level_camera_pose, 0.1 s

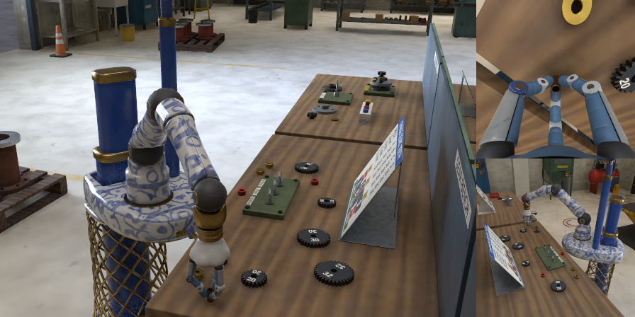R -58 762 1066, -1 100 0, 100 1 6, 10, tips 0 -12 146, 11 7 146, -12 6 146. Base. Camera 1648, 0 37 93, 100 -1 0
R486691516499600500600501506010t500500500i500500500m500500500 B500500500

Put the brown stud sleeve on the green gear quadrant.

R486689516499600500600501507000t500514493i482489489m519489487
